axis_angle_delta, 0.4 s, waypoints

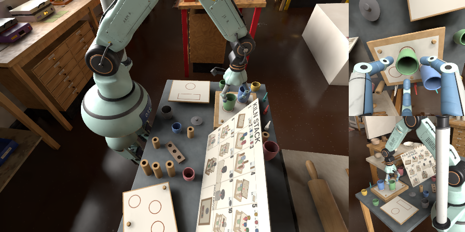R 488 79 118, 0 -1 -100, 65 76 0, 66, tips 0 -41 147, 35 21 146, -36 21 146. Base. Camera 386 -554 705, -18 62 -76, 98 18 -9

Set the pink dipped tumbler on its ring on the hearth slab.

position: 8.9 -6.2 10.1; rotation: 0.00 0.04 -1.00 14.4; gripper: 7.2; thumb: 0.0 -0.3 0.0; index: 0.3 0.2 0.0; middle: -0.3 0.2 0.0
base: 0.0 0.0 0.0
